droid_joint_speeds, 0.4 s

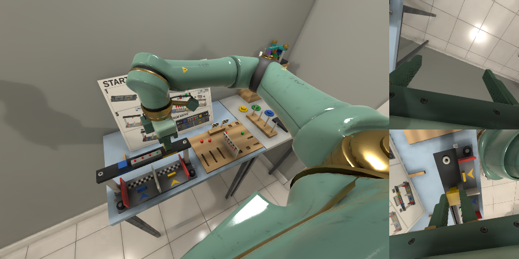R joints 92 37 -78 120 -135 123 139, 417 -128 181, 0 0 -100, -99 16 0, 21. L joints 141 58 -128 105 -102 100 -172, 474 338 249, 0 0 -100, 0 100 0, 110. Torso joints 277. Base. Camera 155 -46 530, 54 -39 -74, -58 -81 0

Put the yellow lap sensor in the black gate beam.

[-0.05, 0.00, -0.02, 0.01, -0.04, -0.04, 0.02, 1.00, 0.00, 0.00, 0.00, 0.00, 0.00, 0.00, 0.00, 0.00, 0.000, 0.000, 0.000, 0.000]
